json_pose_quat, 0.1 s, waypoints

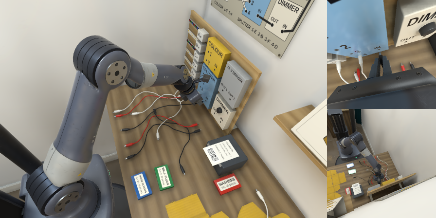R 632 238 91, 56 0 -83, 1 -100 0, 10. Base. Camera 267 -258 719, 24 61 -76, 94 -33 2
{"arm": {"position": [0.632, 0.238, 0.091], "rotation": [0.001, 0.956, 0.005, 0.292], "gripper": 0.010}, "base": [0.000, 0.000, 0.000]}

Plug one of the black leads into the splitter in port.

{"arm": {"position": [0.643, 0.238, 0.091], "rotation": [0.002, 0.956, 0.010, 0.292], "gripper": 0.000}, "base": [0.000, 0.000, -0.001]}
